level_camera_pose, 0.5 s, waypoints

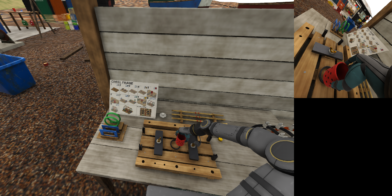R 218 682 412, 0 100 -2, -75 1 66, 32, tips 14 10 105, 13 71 105, 5 38 53. Base. Camera 815, 0 65 76, 100 0 0
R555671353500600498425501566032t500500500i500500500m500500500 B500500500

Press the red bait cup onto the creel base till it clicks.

R549680356500600499424500565016t502540486i504459486 B500501500
